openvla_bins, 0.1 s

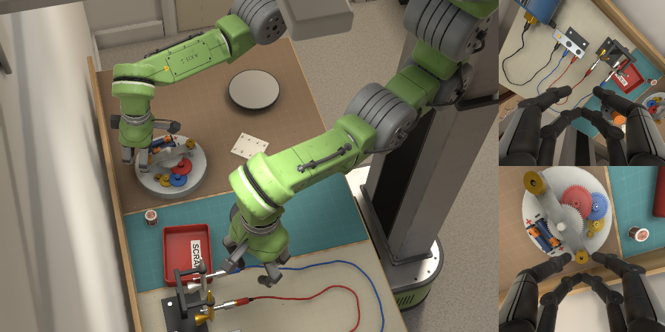R -244 -22 1532, -10 55 83, -5 83 -56, 29, tips 18 -22 146, 18 23 146, -18 5 147, -18 -6 147. L 15 166 1184, -1 55 83, -78 -53 34, 30, tips 19 23 146, 18 -23 146, -18 -5 145, -18 5 145. Base. Camera 1347, 1 -56 -83

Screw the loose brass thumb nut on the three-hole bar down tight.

129 130 127 129 104 92 59 128 128 128 128 128 128 128 128 128 128 128 128 128 128 128 128 128 128 62 128 128 128 128 128 128 128 128 128 128 128 128 128 128 128
